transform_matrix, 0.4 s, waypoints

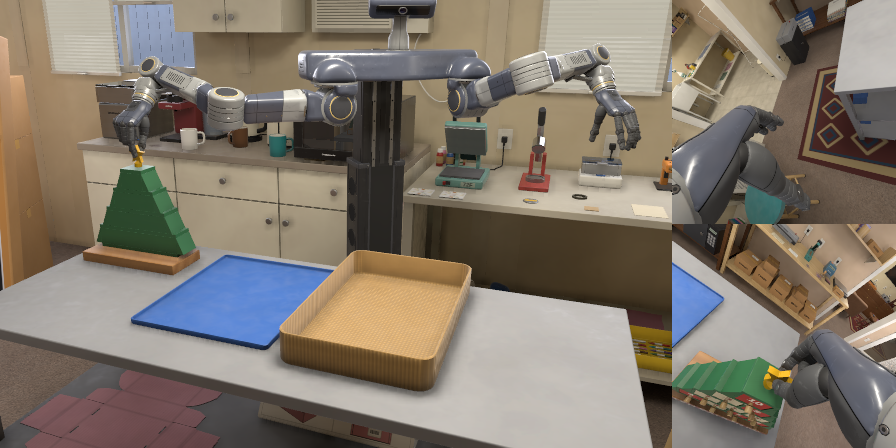R -39 -734 305, 4 -3 -100, 75 -66 5, 0, tips 16 37 124, 16 57 125, 7 45 63, -10 42 56, -22 42 51. L 366 472 336, 0 0 -100, -100 0 0, 96, tips 15 12 123, 21 -106 124, 4 -106 125, -13 -107 122, -28 -104 102. Base. Camera 1631 -737 629, -90 31 -32, 32 95 0
right matrix: 0.663 0.748 0.040 -0.039 0.749 -0.662 -0.027 -0.734 0.006 0.048 -0.999 0.305; gripper: 0.000; thumb: 0.016 0.037 0.124; index: 0.016 0.057 0.125; middle: 0.007 0.045 0.063; ring: -0.010 0.042 0.056; little: -0.022 0.042 0.051
left matrix: 0.000 -1.000 0.000 0.366 -1.000 0.000 0.002 0.472 -0.002 0.000 -1.000 0.336; gripper: 0.096; thumb: 0.015 0.012 0.123; index: 0.021 -0.106 0.124; middle: 0.004 -0.106 0.125; ring: -0.013 -0.107 0.122; little: -0.028 -0.104 0.102
base: 0.000 0.000 0.000

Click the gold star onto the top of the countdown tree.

right matrix: 0.663 0.748 0.040 -0.039 0.749 -0.662 -0.025 -0.734 0.008 0.047 -0.999 0.294; thumb: 0.021 0.070 0.108; index: 0.023 0.024 0.107; ring: -0.010 0.043 0.056
left matrix: 0.000 -1.000 -0.001 0.366 -1.000 0.000 0.001 0.472 -0.001 0.001 -1.000 0.336
base: 0.000 0.000 -0.001
